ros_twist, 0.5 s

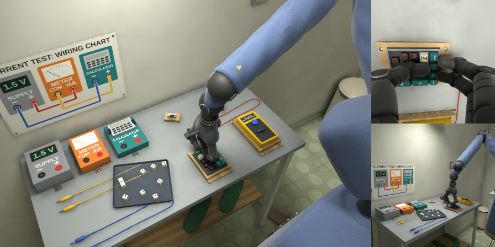R 556 75 39, 10 2 -99, 99 8 10, 13, tips 0 -18 156, 15 18 160, -15 17 160. Camera -62 420 954, 62 -28 -74, -40 -92 1

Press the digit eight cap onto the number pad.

twist: {linear: {x: 0.005, y: 0.029, z: 0.031}, angular: {x: 0.00, y: 0.12, z: -0.33}}
gripper: {position: 0.016}
thumb: {thumb_x: 0.000, thumb_y: -0.003, thumb_z: 0.004}
index: {index_x: 0.000, index_y: 0.000, index_z: 0.000}
middle: {middle_x: 0.000, middle_y: 0.000, middle_z: 0.000}
